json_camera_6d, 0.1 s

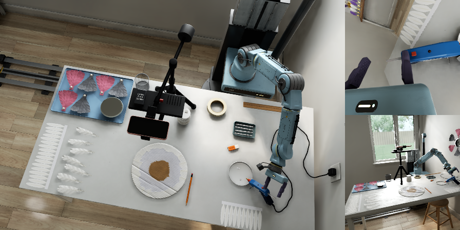R 462 354 1502, -39 92 6, -54 -28 79, 72. Base. Camera 1617, 4 -40 -92
{"arm": {"position": [0.462, 0.354, 1.502], "rotation": [-0.747, -0.272, -0.607, -0.542, -0.281, 0.792], "gripper": 0.072}, "base": [0.000, 0.000, 0.000]}

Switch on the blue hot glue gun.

{"arm": {"position": [0.457, 0.356, 1.508], "rotation": [-0.747, -0.274, -0.606, -0.541, -0.278, 0.793], "gripper": 0.072}, "base": [0.000, 0.000, 0.000]}
